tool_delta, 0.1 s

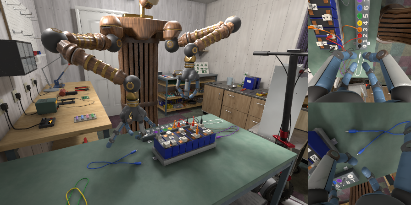R -101 430 686, 0 100 0, -70 0 71, 24, tips 0 -22 163, 146 0 157, 0 22 163, -144 0 160. L 219 278 948, 0 100 -1, -95 0 32, 30, tips 0 25 179, 25 0 179, 0 -24 179, -25 0 179. Base. Camera 529, 0 33 94, 100 -1 0

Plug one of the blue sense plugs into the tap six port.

R500500515500500500501t500500500i501500500m500500500r497500497 L507503499498501505501t500500500i500500500m500500500r500500500 B500500500
